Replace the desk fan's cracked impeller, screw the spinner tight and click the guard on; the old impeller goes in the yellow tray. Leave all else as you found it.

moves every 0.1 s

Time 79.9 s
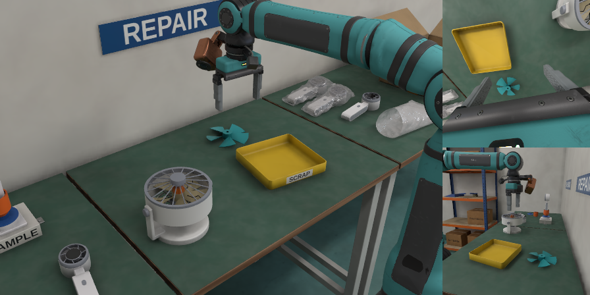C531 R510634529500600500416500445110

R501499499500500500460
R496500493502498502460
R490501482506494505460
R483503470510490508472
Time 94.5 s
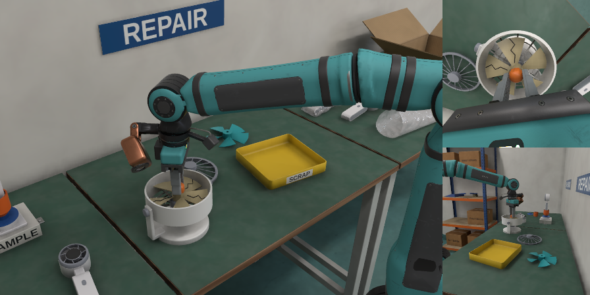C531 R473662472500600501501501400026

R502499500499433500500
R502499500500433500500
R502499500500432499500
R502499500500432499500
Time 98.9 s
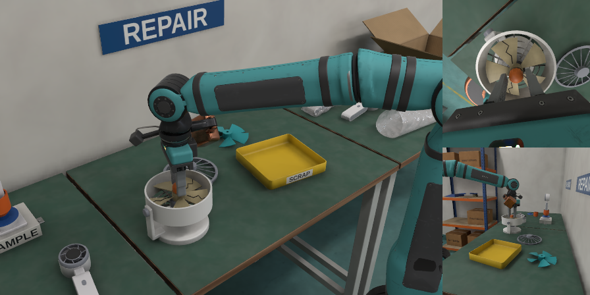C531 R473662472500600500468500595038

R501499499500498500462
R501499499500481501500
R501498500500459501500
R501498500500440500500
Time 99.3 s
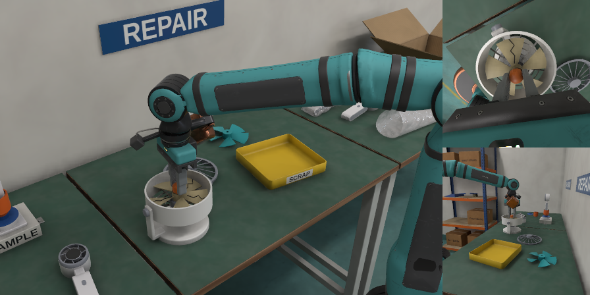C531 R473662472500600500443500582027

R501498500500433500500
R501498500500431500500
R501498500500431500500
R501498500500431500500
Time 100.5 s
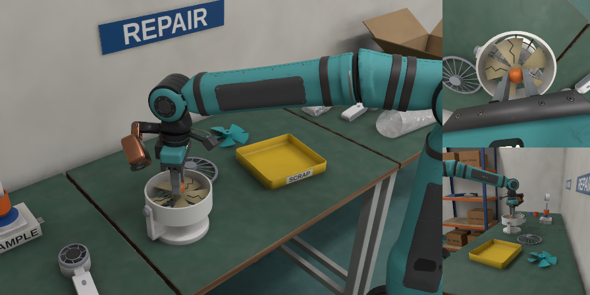C531 R473662472500600500496500400027

R501498500500431500500
R501498500500432500500
R501498500500432500500
R501498500500432500500
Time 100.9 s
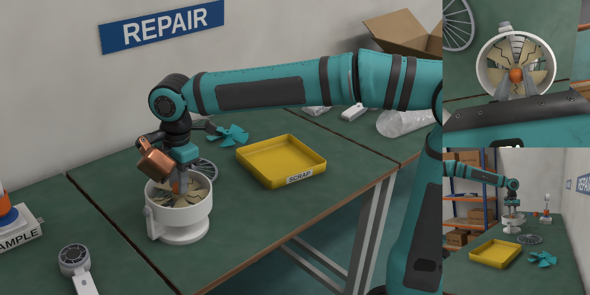C531 R473662472500600500571500429027

R501498500500431500500
R501498500501431500500
R501498500501431500500
R501498500500431500500
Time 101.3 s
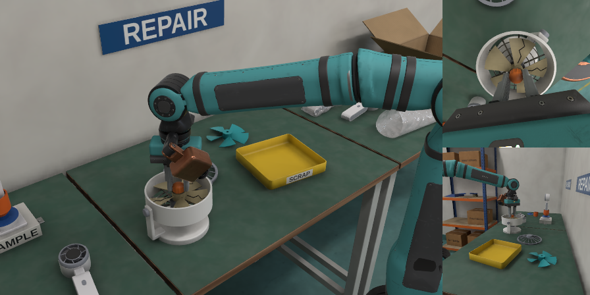C531 R473662472500600500600500494027

R501498500500433500500
R501498500500450500500
R501498500500472500500
hold
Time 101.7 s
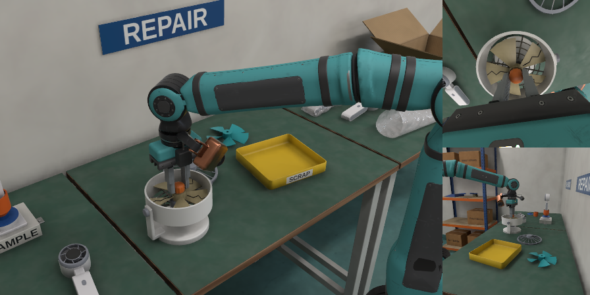C531 R473662472500600500584500555027

hold
hold
R501498500500523500511
R501498500500547500500
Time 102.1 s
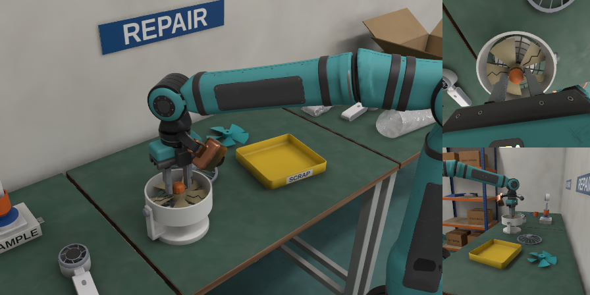C531 R473661472500600500589500545038

R501499500500564500500
R502499500500568500500
R502499500500569500500
R502499499500569500500
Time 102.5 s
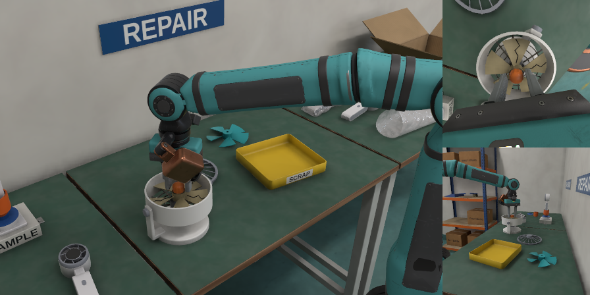C531 R473661472500600500597500476038

R501499499501569501500
R501499499501568501500
R501498500500569501500
R501498500500569500500
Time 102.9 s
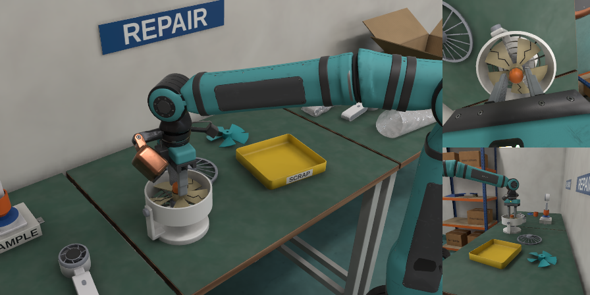C531 R473661472500600500538500408038

R501499500500569500500
R501499500500568500500
R502499500500568501500
R502498500500568501500
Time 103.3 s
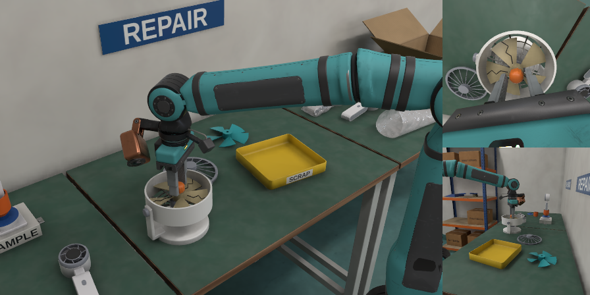C531 R473662472500600500458500409038

R501499499501569500500
R501499499501569500500
R501499499500569500500
R501498500500569500500
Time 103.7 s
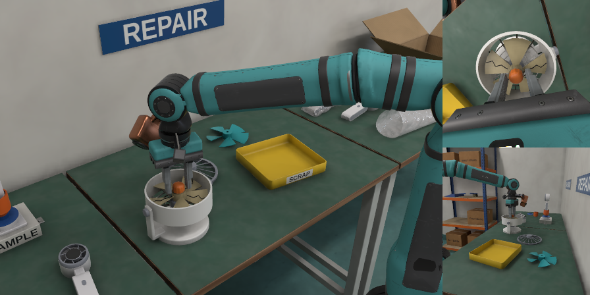C531 R473662472500600500405500470038

R501498500500568500500
R501499500500568500500
R501499500501568500500
R502499500500569500500
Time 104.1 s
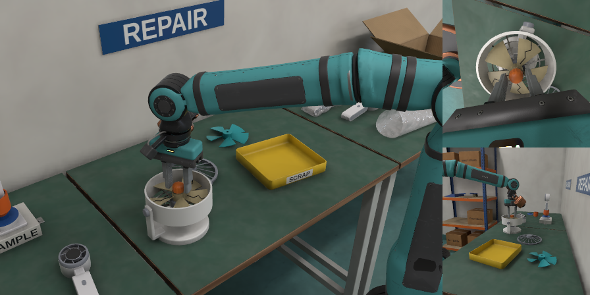C531 R473662472500600500409500541038

R501499500500569500500
R501499499500565500500
R501498499500546500500
hold
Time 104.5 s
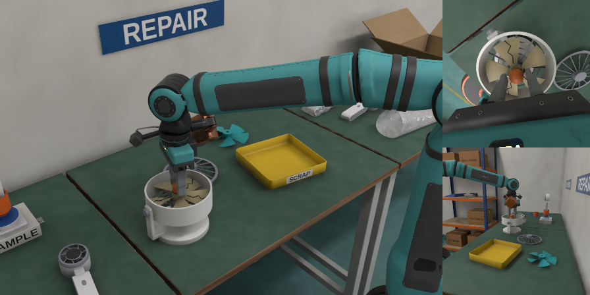C531 R473661472500600500465500594038

hold
hold
hold
R501499500500477500462
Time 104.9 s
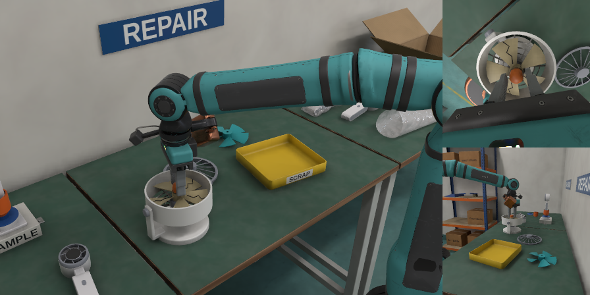C531 R473661472500600500467500594038

R502499500500454500500
R502499500500436500500
R502499500500432500500
R501499500500431500500
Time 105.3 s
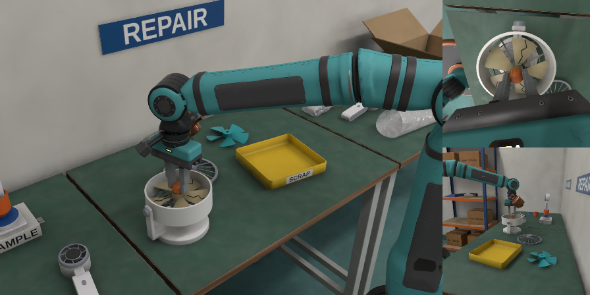C531 R473661472500600500413500549026

R501499500500431500500
R501499500500431500500
R501499500500432500500
R501499500500432500500
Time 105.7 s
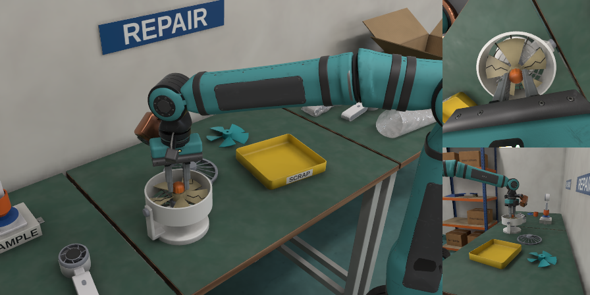C531 R473661472500600500402500478026

R501499500500431500500
R501499500500431500500
R501499500500431500500
R501499500500432501500
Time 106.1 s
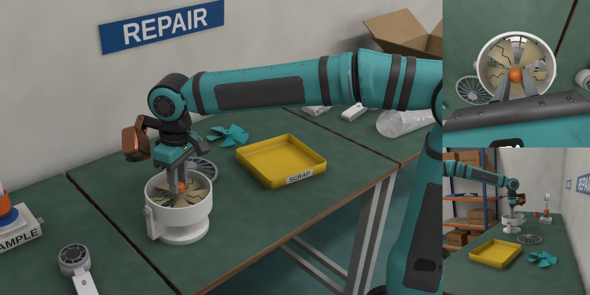C531 R473661472500600500460500409026

R501499500500431500500
R501499500500431500500
R501499500500431500500
R501499500500432500500
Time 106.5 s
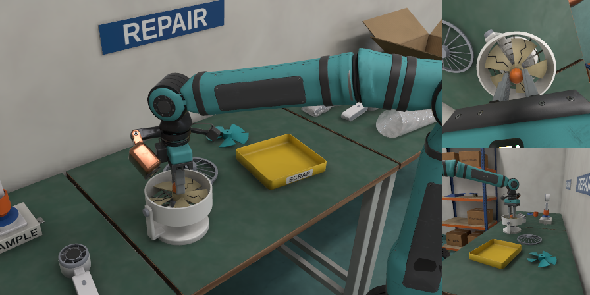C531 R473661472500600500531500405026

R501499500500432500500
R501499500500431500500
R501499500500431500500
R501499500500431500500
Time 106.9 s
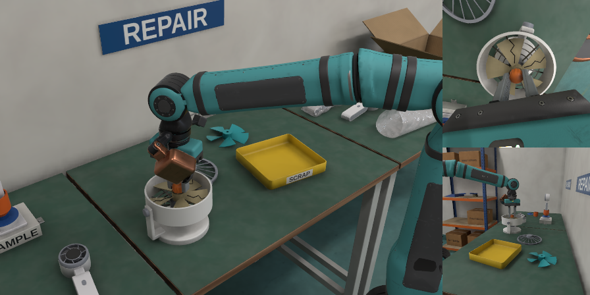C531 R473661472500600500595500468026

R501499499500431500500
R501499499500431500500
R501499499500435500500
R501499499500455500500
